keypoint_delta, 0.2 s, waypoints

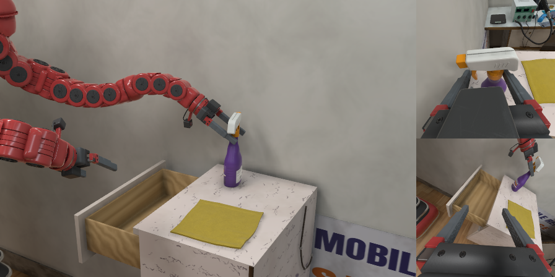R -279 554 1187, 34 57 74, 93 -30 -20, 80. L 96 574 1492, 78 55 -30, -35 -1 -94, 74. Camera 1590, 0 36 93, 100 -1 0

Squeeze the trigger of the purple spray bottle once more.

R501500500499499500499499500 L498500496505500515495500485
